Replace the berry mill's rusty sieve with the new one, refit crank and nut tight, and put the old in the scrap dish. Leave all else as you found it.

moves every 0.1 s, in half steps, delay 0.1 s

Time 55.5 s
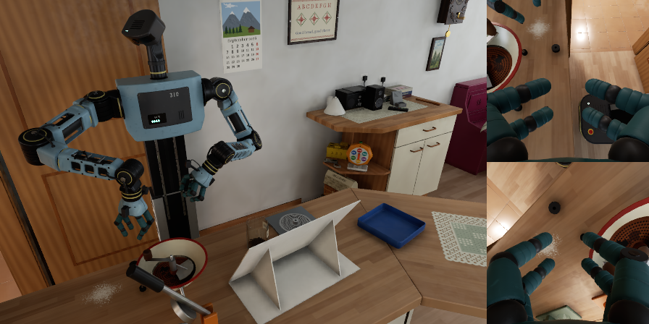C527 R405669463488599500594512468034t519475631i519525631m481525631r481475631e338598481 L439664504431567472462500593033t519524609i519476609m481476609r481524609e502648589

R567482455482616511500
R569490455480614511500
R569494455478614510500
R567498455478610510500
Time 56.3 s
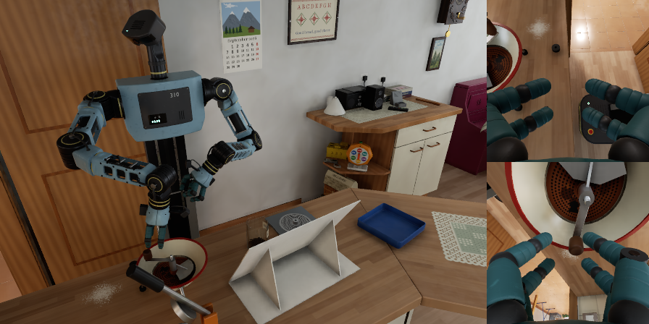C527 R426666448476597503504503400034t519475631i519525631m481525631r481475631e368601477 L439664504431567472462500593033t519524609i519476609m481476609r481524609e502648589

R534522479
R518520489
hold
hold
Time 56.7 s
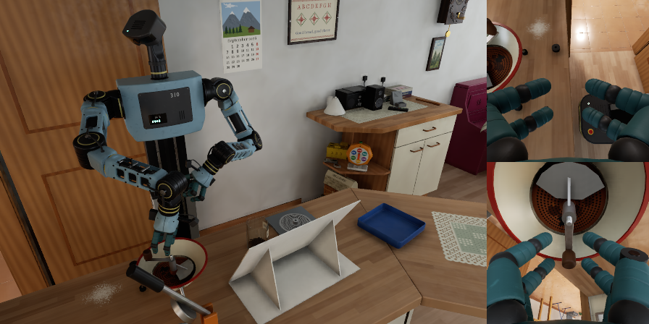C527 R432669444475597502493500400034t519475631i519525631m481525631r481475631e379602479 L439664504431567472462500593033t519524609i519476609m481476609r481524609e502648589

R498500501
hold
hold
R499524502
R498550501e517514508
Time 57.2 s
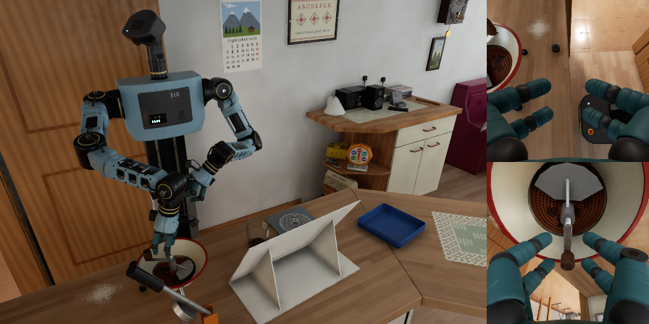C527 R432670444476597501493499400034t519475631i519525631m481525631r481475631e379602480 L439664504431567472462500593033t519524609i519476609m481476609r481524609e502648589

R499568502500502500500e524524512
R499570502t500505500i500495500m500495500r500506500
R499558502t500511500i500489500m500488500r500512500
R499542502t500511500
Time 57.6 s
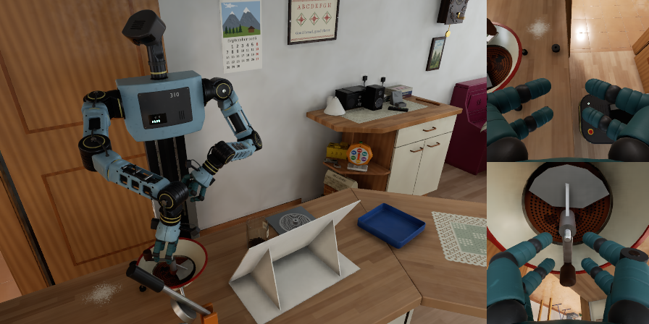C527 R432678444475597502493500400033t519475631i519524631m481525631r481476631e382605481 L439664504431567472462500593033t519524609i519476609m481476609r481524609e502649589

R497526503t500502499i500497499m500497499r500503499
Rt500505498i500492497m500492497r500508497
Rt500509495i500484493m500486493r500514493
Rt500512495i500481492m500482492r500518492
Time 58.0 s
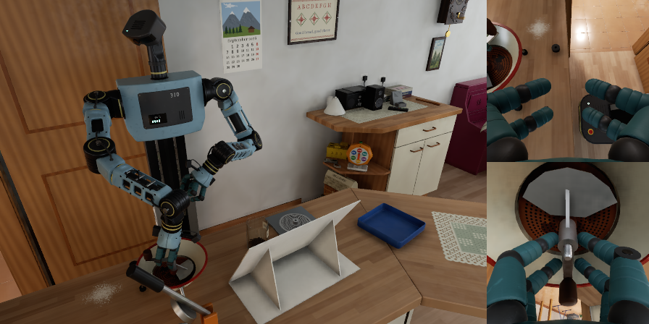C527 R432684444476597501492500400019t519482630i519518630m481516630r481485630e383608482 L439664504431567472462500593033t519524609i519476609m481476609r481524609e502649589

Rt500511496m500486494r500515494
Rr500514494
hold
R499498502
R499490502
R499480502
R498466501
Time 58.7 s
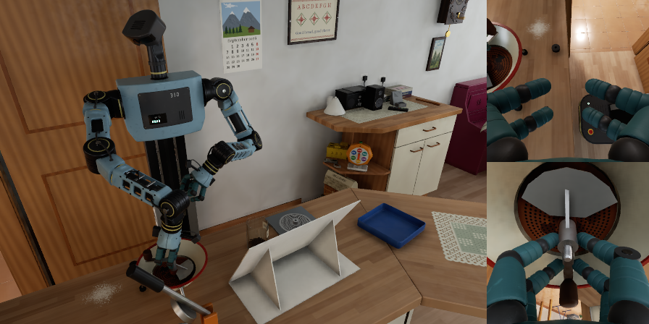C527 R432684444476597501492500400016t519484629i519516630m481513629r481488629e383608482 L439664504431567472462500593033t519524609i519476609m481476609r481524609e502649589

R499458502
R499464502
hold
R499490502
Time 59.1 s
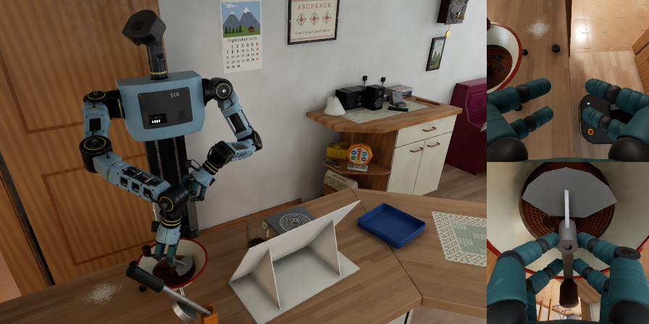C527 R432679444476597501492499400016t519484630i519516630m481513629r481488629e381606481 L439664504431567472462500593033t519524609i519476609m481476609r481524609e502649589

hold
hold
hold
hold
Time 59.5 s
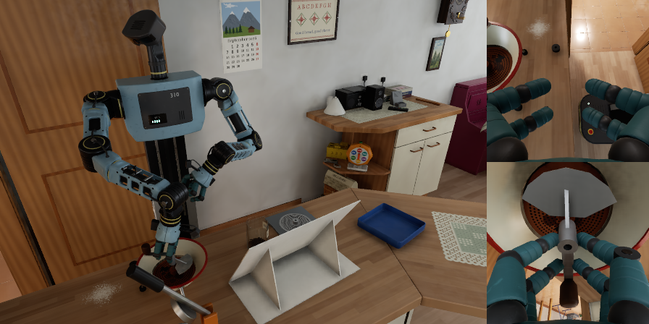C527 R432678444476597501492500400016t519484630i519516630m481513629r481488629e381605481 L439664504431567472462500593033t519524609i519476609m481476609r481524609e502649589

R499478502
R499458502 L499500498
R499438502 L496500476502496499500
R495432503 L493502448501490498500
R486436502 L487504410501478498500e462508434
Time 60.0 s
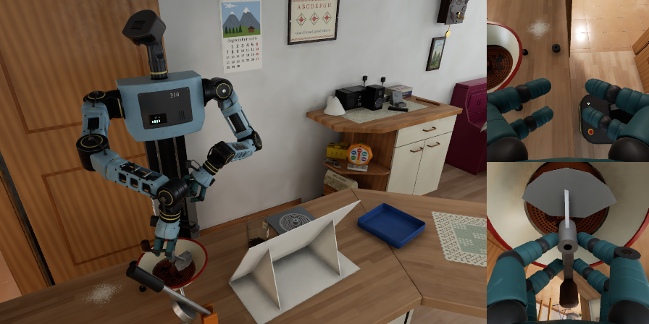C527 R432673444476597501493499400016t519484630i519516630m481513629r481488629e380603480 L439665503431567472462500592033t519524609i519476609m481476609r481524609e502649588

R471448499 L485506382501468498500e447508419
R443464494 L482508360501458498500e437504409
R413478492 L479510348501452498500e433496404
R383488488 L479508342499448496500e429490403
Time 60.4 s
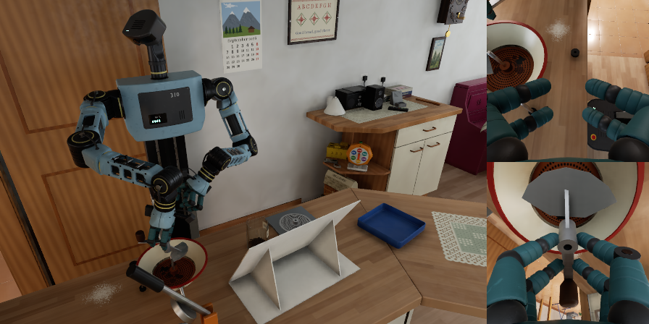C527 R429664444476597501493499400016t519484630i519516630m481513629r481488629e374600478 L438666486436568464449499586033t519524609i519476609m481476609r481524609e495650576

R362492487 L479508342498448499500e427482403
R349494486e376486508 L480506346496448499500e426474408
R347494485e378484518 L480508354494452502500e427466412
R356494486e392484522 L483510374494462500500e444458420
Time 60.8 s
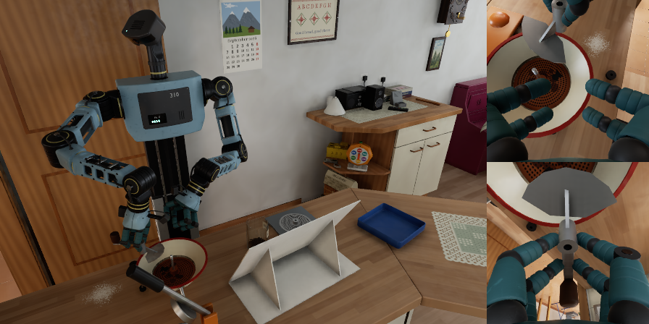C527 R409663441476597501493499400016t519484630i519516630m481513629r481488629e355598477 L435668460449569449428498570033t519524609i519476609m481476609r481524609e484647561

R373494490502500501500 L488514400494474500500e468456428
R401494493 L494518431496484499500e486462446
R429496496 L501524456
R458496499 L503518479
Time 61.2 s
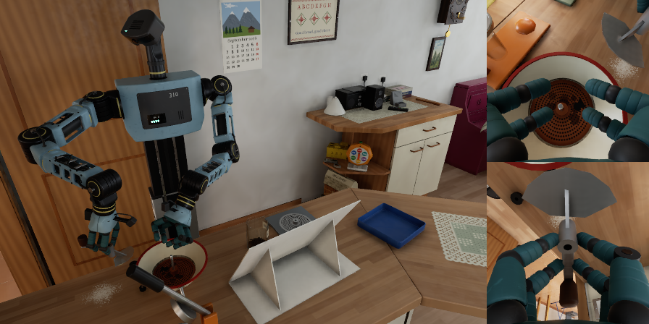C527 R388662438477597501493499400016t519484630i519516630m481513629r481488629e339596481 L432670442458568440418500557033t519524609i519476609m481476609r481524609e477641549

hold
L502502499
hold
hold
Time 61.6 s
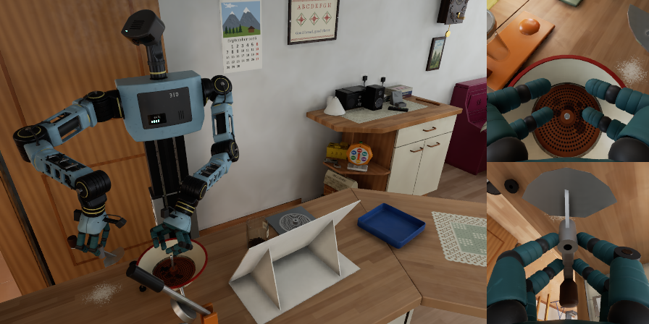C527 R382662437476597502493500400016t519484630i519516630m481513629r481488629e335595482 L433673439459567438417500555033t519524609i519476609m481476609r481524609e477639547

hold
hold
hold
R502496506 L503498505
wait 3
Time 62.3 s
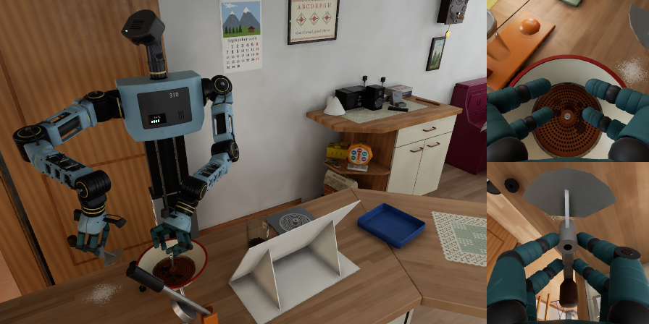C527 R382662438476597502493500400016t519484630i519516630m481513629r481488629e335595482 L433673439459567438417500555033t519524609i519476609m481476609r481524609e477639547

hold
L501522504
L501546504
L501570504
L501580504
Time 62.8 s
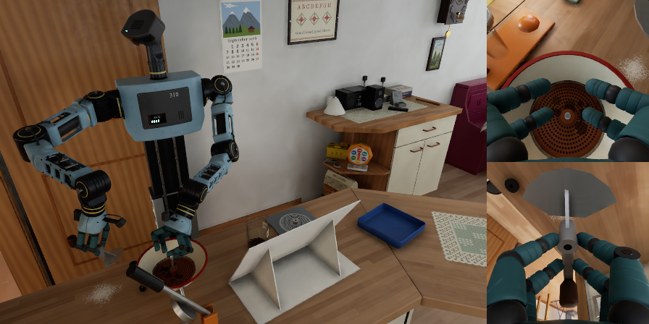C527 R382662438476597502493500400016t519484630i519516630m481513629r481488629e335595482 L433677439459567438417500555033t519524609i519476609m481476609r481524609e477639547

L501578504
L501566504t500495500i500505500m500505500r500495500e495490489
L503550505
L503536505t500495500i500505500m500505500r500495500
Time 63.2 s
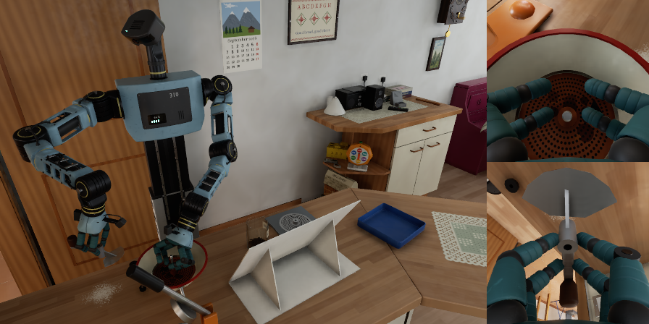C527 R382662438476597502493500400016t519484630i519516630m481513629r481488629e335595482 L432689438459567438417500555029t519522609i519478609m481478609r481523609e475639546

L503522505t500495500i500505500m500505500r500495500
Rt500510497m500486493r500514493 Lt500495500i500505500m500505500r500495500
Lt500499499i500502499m500502499r500498499
Lt500498498i500504497m500505497r500495497
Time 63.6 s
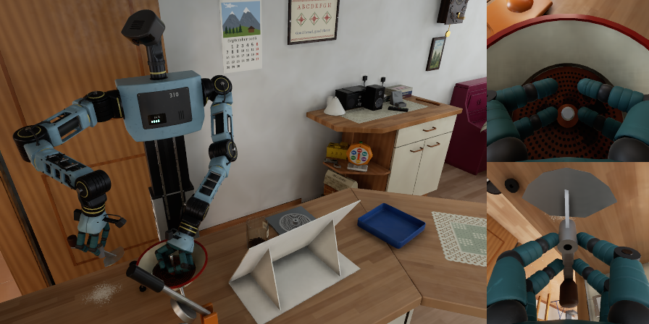C527 R382662438476597502493500400016t519483630i519516630m481513629r481488629e335595482 L433693439459567438417500555017t519516609i519483609m481482610r481518610e475638545

Lt500497497i500507495m500508494r500492494
L501498504t500496497i500507495m500509494r500491494
R503498503 L501488504m500509494
L501474504i500502499
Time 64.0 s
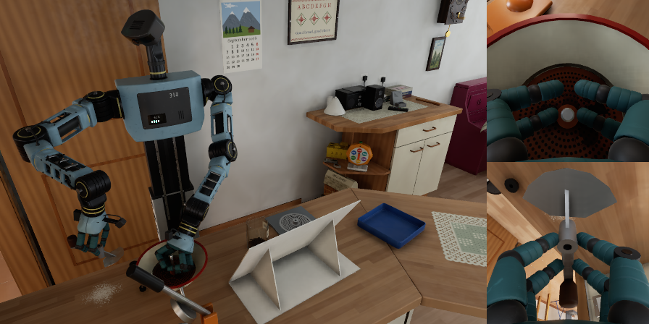C527 R382662437476597502493500400016t519483630i519516630m481513629r481488629e335595482 L433693439459567438417500555008t519513606i519489605m481483608r481517608e475638545

L501452504m500508495
L501436504i500499501r500492495
L501422504t500500499
L501416504t500501500m500507496r500493496
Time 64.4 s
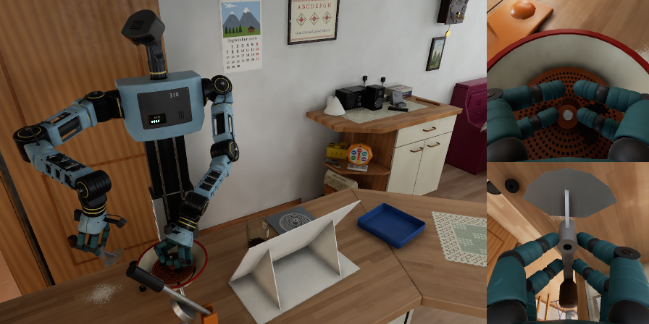C527 R382662437476597502493500400016t519483630i519516630m481513629r481488629e335595482 L433686439459567438417500555007t519513606i519490604m481483608r481517608e477639546

L501420504
L501432504
L501454504t500499499m500508495r500492495
hold
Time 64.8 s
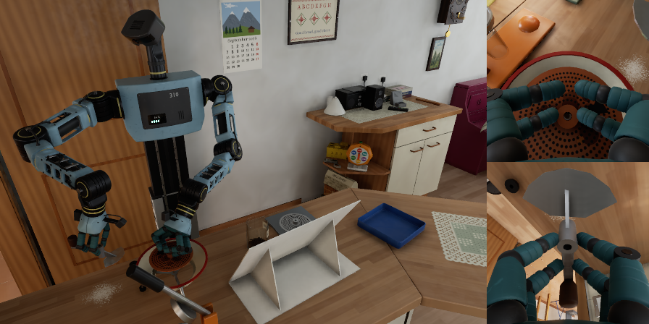C527 R382662438476597502493500400016t519483630i519516630m481513629r481488629e335595482 L433674439459567438417500555008t519514606i519490605m481483608r481517608e480638546

hold
Li500501499
hold
hold
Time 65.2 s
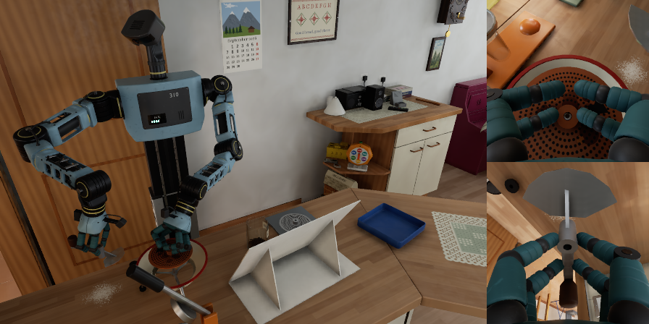C527 R382662437476597502493500400016t519483630i519516630m481513629r481488629e335595482 L433673439459567438417500555008t519513606i519490604m481483608r481517608e480638546

L517494525i500499500e509512518
L531490548e525526539
L553486577e548538566
L568482600500502500500e566540584
L581482617i500501500e578536599
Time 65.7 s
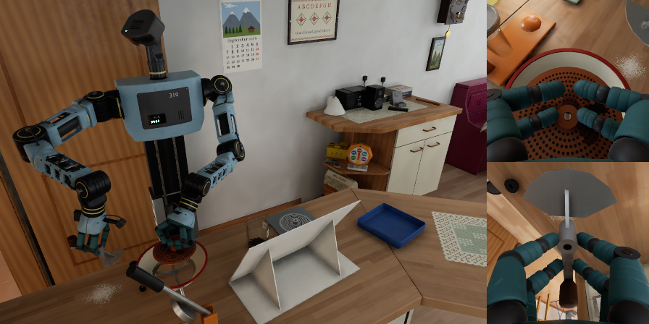C527 R382662437476597502493500400016t519483630i519516630m481513629r481488629e335595482 L436672444459567438417500555008t519513606i519489604m481483608r481517608e484642551

L585486626501504502500e583528610
L588496630e583518619
L589508632500504500500e580506624
L585530626500504500500e573496626
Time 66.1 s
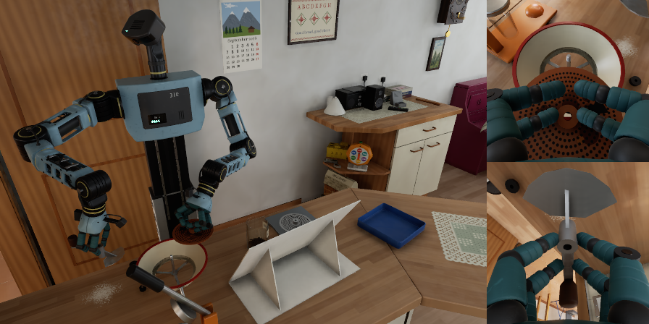C527 R383662438476597502493500400016t519483630i519516630m481513629r481488629e335595482 L449669463458567438417500556007t519513606i519490604m481483608r481517608e496647568

L576552616i500499500e561486620
L562582593500504500500e541486599
L545606569500504500500e521490573
L531630548502504499500e503498543
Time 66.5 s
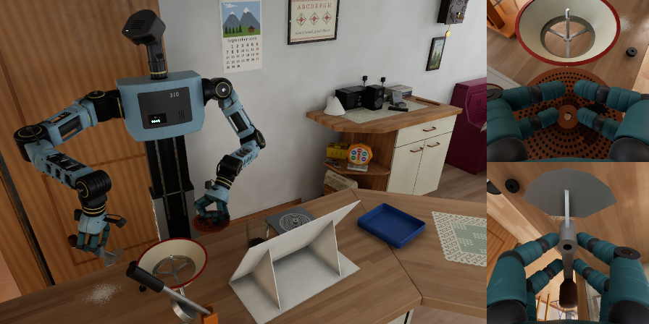C527 R383662438476597502493500400016t519483630i519516630m481513629r481488629e335595482 L462676481457566439418500557008t519513606i519490604m481483608r481517608e506646588

L521640534
L514636523
L510618516i500501500
L506592513
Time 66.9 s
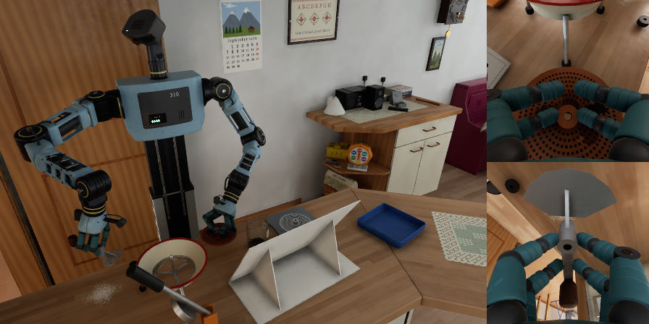C527 R383662438476597502493500400016t519483630i519516630m481513629r481488629e335595482 L466697487456567440419500559008t519513606i519489604m481483608r481517608e506646594

L504568509
L502548506
L501534502
L501520502t500502501i500496502m500504497r500495497
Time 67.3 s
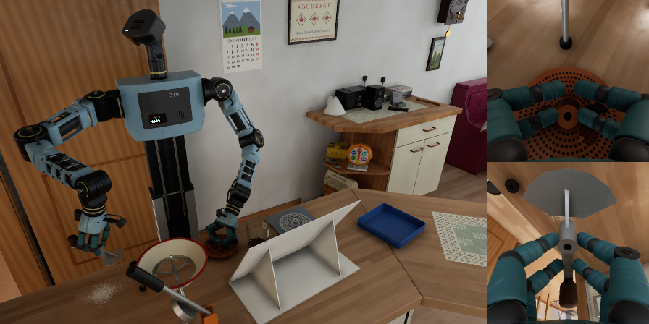C527 R383662438476597502493500400016t519483630i519516630m481513629r481488629e335595482 L466711488456567440419500559007t519513606i519490604m481483608r481517608e504647592

Lt500507502i500490504m500498500r500502499
Lt500510503i500486505m500493501r500507501
Lt500509502m500493501r500507501
Lm500494501r500506501
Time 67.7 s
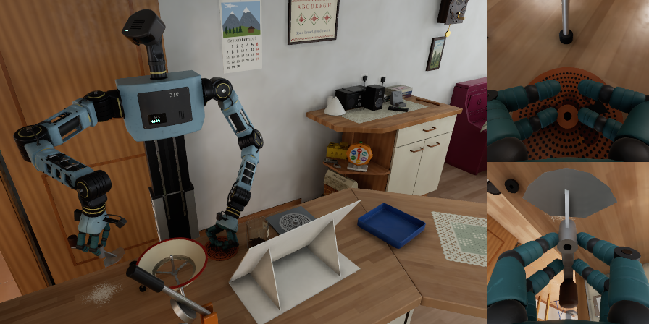C527 R383662438476597502493500400016t519483630i519516630m481513629r481488629e335595482 L466713488456567440419500559020t519519608i519483607m481481608r481519608e503648591

hold
Lm500499500r500501500
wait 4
L499500502
hold
hold
hold
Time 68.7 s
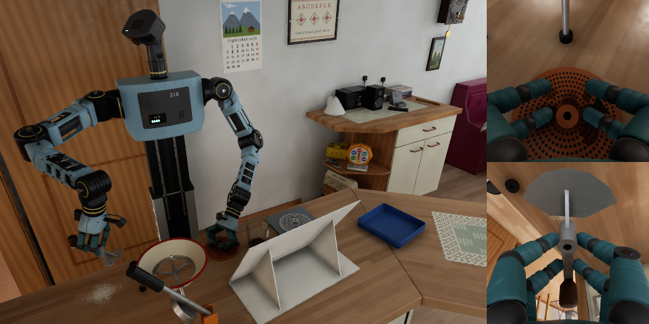C527 R383662438476597502493500400016t519483630i519516630m481513629r481488629e335595482 L466713488457567440419500559032t519524609i519476609m481475609r481525609e503648591

L499472504
L499444511
L499422533e521486546
L497414561500498500500e523480571
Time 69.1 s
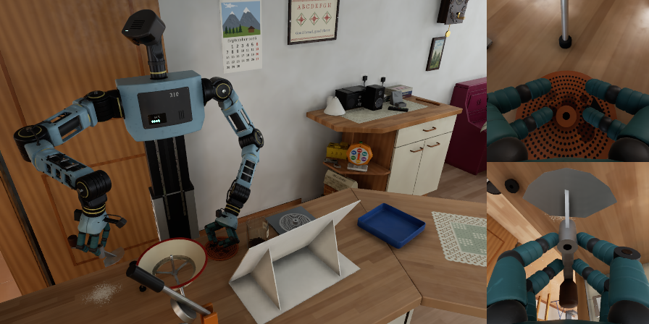C527 R382662437476597502493500400016t519483630i519516630m481513629r481488629e335595482 L466709489457567440419500558032t519524609i519476609m481475609r481525609e504647593

L495422597500490500500e516474601
L498432618500484500500e510464624
L518446622502478499500
L548454609502476499500
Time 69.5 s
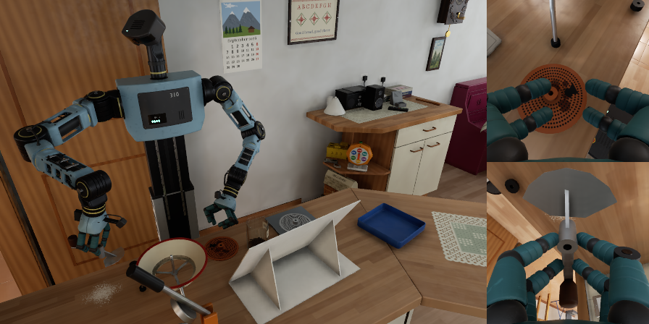C527 R383662438476597502493500400016t519483630i519516630m481513629r481488629e335596482 L466697503460568438416500554032t519524609i519476609m481475609r481525609e507643607

L589466588502472499500
L623476565502470499500
L648484544500468500500
L660490526500468500500
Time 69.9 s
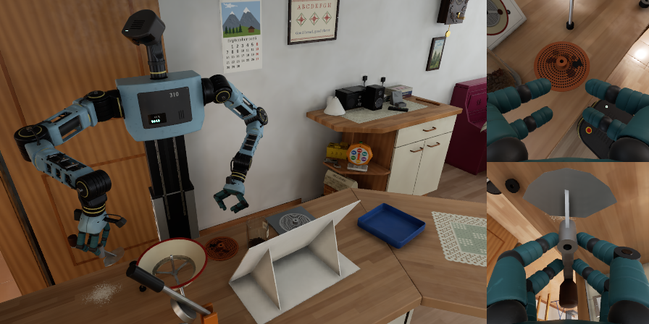C527 R382662438476597502493500400016t519483630i519516630m481513629r481488629e336596482 L480691517470569433408499540032t519524609i519476609m481475609r481525609e511632624

L665494514499468498500
L667496506499466498500
L670498501498466499500
L669498499496466499500
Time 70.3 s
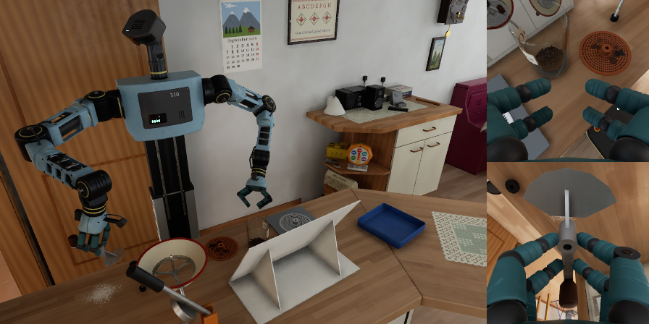C527 R383662438476597502493500400016t519483630i519516630m481513629r481488629e336596482 L506690519482568429403499524032t519524609i519476609m481475609r481525609e520620626

L667500499496468499500
L659498499496470499500e547442461
L643502500498476499500e527472470
L620506501499482498500e496518493
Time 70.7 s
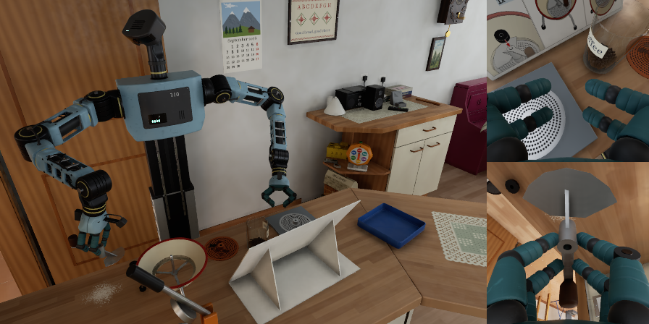C527 R383662438476597502493500400016t519483630i519516630m481513629r481488629e335596482 L531691519493567426400499508032t519524609i519476609m481475609r481525609e529609621

L587514502e476550504
L557522506e472556503
L528518505e481540499
L513512503e491520498
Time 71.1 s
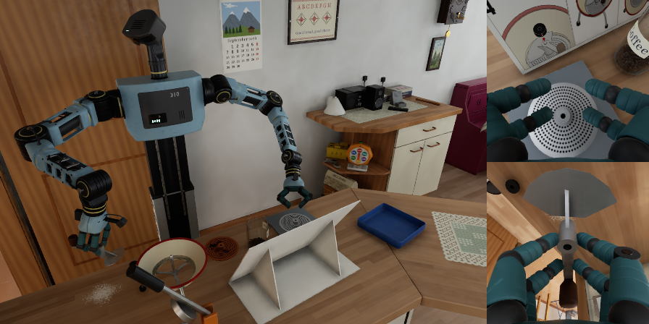C527 R383662438476597502493500400016t519483630i519516630m481513629r481488629e335595482 L545693519498567426400499502032t519524609i519476609m481475609r481525609e527613621

L504504501499500498500e499504498
hold
hold
hold
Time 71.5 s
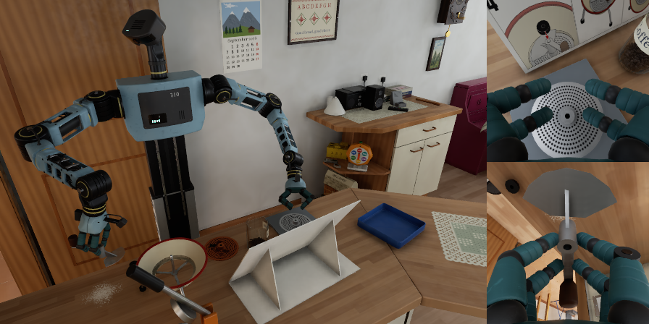C527 R383662438476597502493500400016t519483630i519516630m481513629r481488629e335596482 L547694518498567426400500502032t519524609i519476609m481475609r481525609e526616621

hold
hold
hold
Rm500487495r500515493 L497498503
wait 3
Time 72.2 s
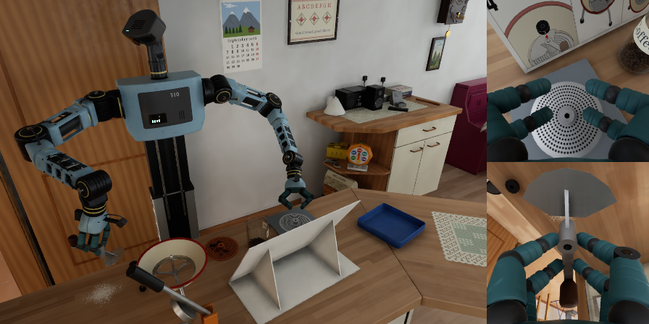C527 R383662438476597502493500400016t519483630i519516630m481513629r481488629e335596482 L546694519498567426400500502032t519524609i519476609m481475609r481525609e526615621

L501518502
L500540500
L500562500
L500568500
L496564501
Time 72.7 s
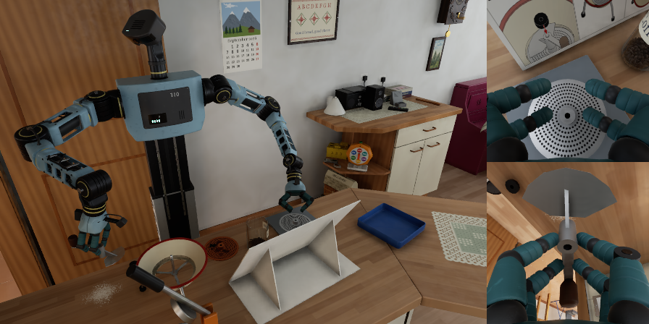C527 R383662438476597502493500400016t519483630i519516630m481513629r481488629e335596482 L547699519498567426400500502032t519524609i519476609m481475609r481525609e524621620

L496552501t500495500i500505500m500505500r500495500
L496540501
L497530503t500495500i500505500m500505500r500495500
Lt500495500i500505500m500505500r500495500
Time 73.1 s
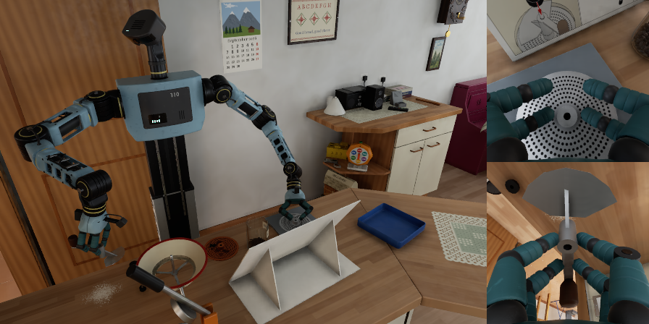C527 R383662438476597502493500400016t519483630i519516630m481513629r481488629e335596482 L546708518498567426400500502026t519521609i519479609m481478609r481522609e519630617

L499508502t500495500i500505500m500502500r500495500
Lt500499500i500501500m500501500r500499500
Lt500500499i500502498m500503498r500498498
Lt500499498i500504496m500506496r500495496
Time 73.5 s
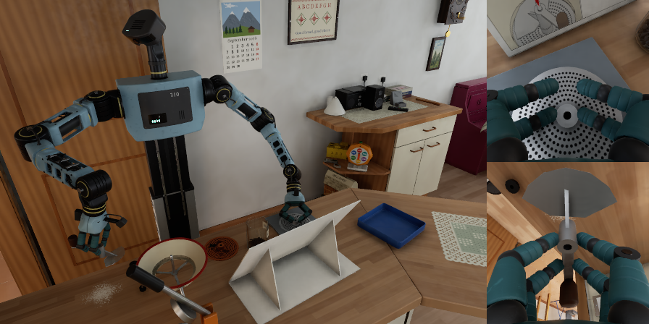C527 R383662438476597502493500400016t519483630i519516630m481513629r481488629e335596482 L546711518498567426400500502016t519516609i519484609m481481609r481518609e517631616

L501498502t500496496i500508494m500510494r500491494
Rm500486494 L501490502t500496497
L501478502
L499466502i500502499
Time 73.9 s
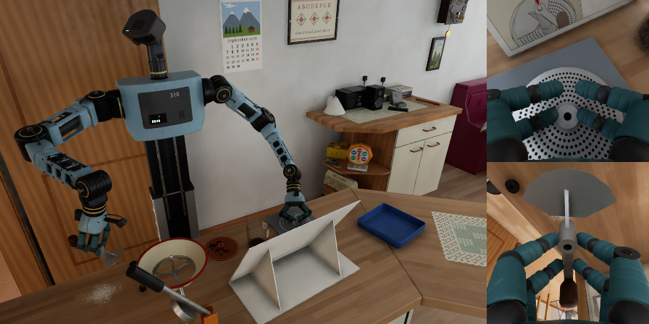C527 R383662438476597502493500400016t519483630i519516630m481513629r481488629e335596482 L546711518498567426400500502009t519514606i519489604m481483608r481517608e517631616

L499460502i500500501
L497468503
Li500499501m500507495r500493495
Lm500507496r500493496
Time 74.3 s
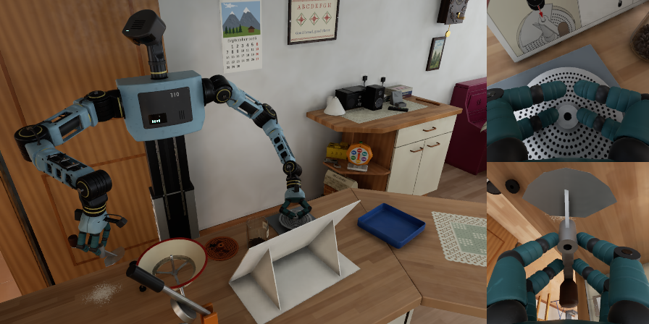C527 R383662438476597502493500400016t519483630i519516630m481513629r481488629e335596482 L546705518499567426400500502006t519513606i519491604m481483608r481517608e520627618

Lt500500499
Lt500500499
Lt500500499
L496484501
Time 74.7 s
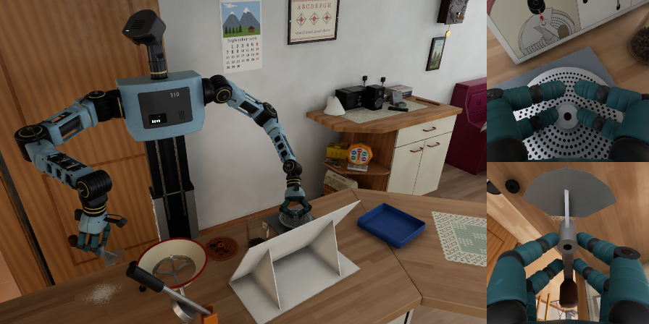C527 R383662438476597502493500400016t519483630i519516630m481513629r481488629e335596482 L546705518498567426400500502007t519514606i519490604m481483608r481517608e521626618

L491458496
L482422488500502500500m500508495r500493495
L470390479500506500500t500499499
L450372468500510500500r500492495
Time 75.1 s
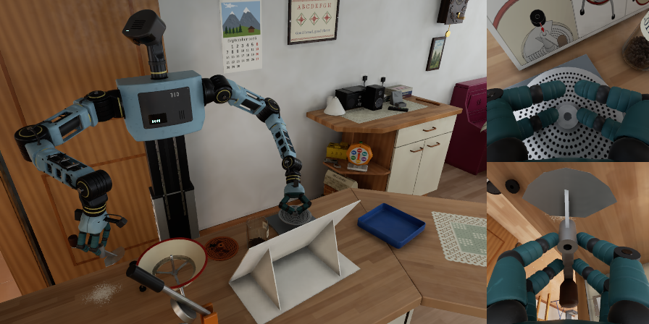C527 R383662438476597502493500400016t519483630i519516630m481513629r481488629e335596482 L545698517499567426400500502008t519514606i519490604m481483608r481517608e524621619

L429368457500516500500
L406380442502520501500
L386402429502522501500r500493496
L373424418502522499500
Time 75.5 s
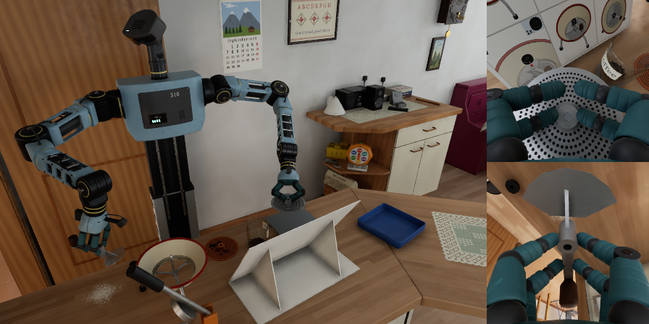C527 R383662438476597502493500400016t519483630i519516630m481513629r481488629e336596482 L534678510492568427401500510007t519513606i519490604m481483608r481517608e534601616

L367444411500520500500m500507496
L362462408500520500500
L359476405500522500500
L358486403500522500500
